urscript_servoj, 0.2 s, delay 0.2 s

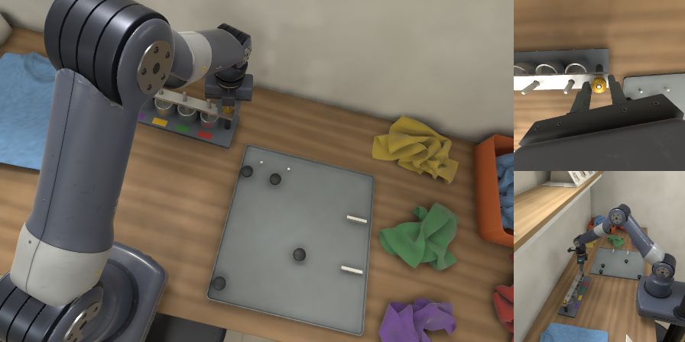R joints 11 53 72 0 54 -27, 583 -95 113, 0 1 -100, 27 -96 0, 34. Torso joints 581. Base. Camera 140 -228 812, 39 1 -92, 28 -95 11
servoj([0.1833, 0.9308, 1.2636, 0.0082, 0.9424, -0.4664])
rq_move(177)
set_torso([0.581])
set_base([0.000, 0.000, 0.0000])

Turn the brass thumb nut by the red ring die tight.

servoj([0.1820, 0.9340, 1.2590, 0.0064, 0.9481, -1.4175])
set_base([0.000, 0.000, 0.0003])
